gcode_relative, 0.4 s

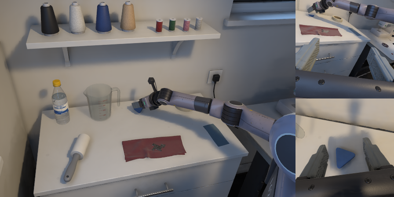R 752 -436 45, 74 -28 -61, -34 -94 1, 68. L 380 122 158, 19 -98 -7, -97 -20 13, 94. Camera 247 466 772, 38 -74 -56, -87 -49 5

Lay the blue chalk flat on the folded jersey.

T1 G91 G1 X-0.7 Y1.6 Z-25.1 A0.0 B0.0 C0.0 S61.9
